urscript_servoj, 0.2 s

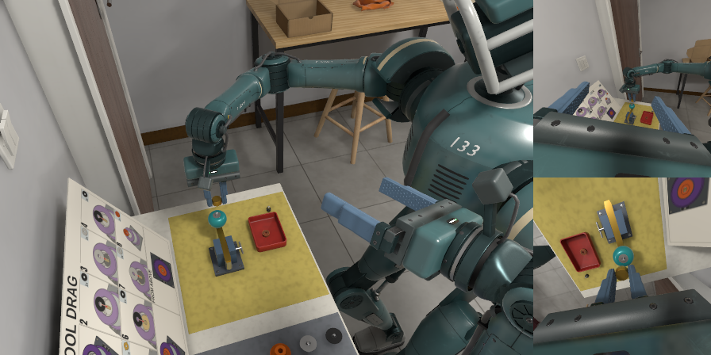R joints 79 38 -74 90 -99 100 -36, 506 -191 132, 0 0 -100, 100 -7 0, 22. L joints 52 26 17 128 -84 94 -18, 368 173 461, 42 -90 -11, -86 -35 -38, 110. Torso joints 343. Base. Camera 577 486 841, -19 -69 -69, -96 29 -2
servoj([1.3811, 0.6673, -1.2902, 1.5778, -1.7215, 1.7373, -0.6197]) # right
rq_move(204) # right
servoj([0.9155, 0.4569, 0.2911, 2.2340, -1.4670, 1.6473, -0.3110]) # left
rq_move(0) # left
set_torso([0.343])
set_base([0.000, 0.000, 0.0000])

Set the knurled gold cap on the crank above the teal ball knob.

servoj([1.3741, 0.6340, -1.3048, 1.5504, -1.7352, 1.7183, -0.7009]) # right
rq_move(255) # right
servoj([0.9168, 0.4569, 0.2897, 2.2349, -1.4674, 1.6469, -0.3096]) # left
